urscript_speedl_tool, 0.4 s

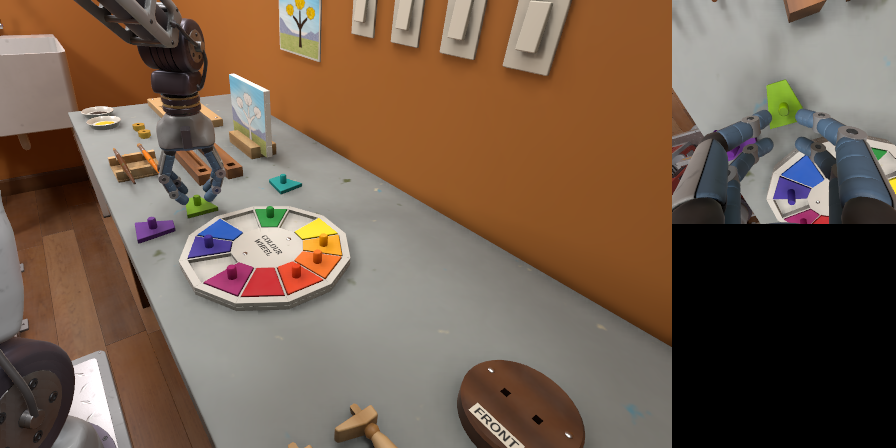R -246 353 663, 0 100 0, 94 0 34, 26, tips 18 -21 146, 18 21 147, -18 21 146, -18 -21 146. Camera 1201, 2 53 85, 100 -4 0

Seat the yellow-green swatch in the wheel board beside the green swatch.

speedl(in_tool([0.003, -0.002, 0.050, 0.00, 0.00, 0.00]), a=5)
rq_move(202)
set_thumb([0.000, 0.000, 0.000])
set_index([0.000, 0.000, 0.000])
set_middle([0.000, 0.000, 0.000])
set_ring([0.000, 0.000, 0.000])
